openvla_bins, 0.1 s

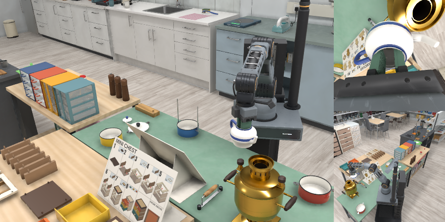R 299 64 1324, 5 89 45, 23 43 -87, 21. Base. Camera 1816, -6 -89 -45

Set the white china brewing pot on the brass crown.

135 134 118 127 116 122 60 128 128 128
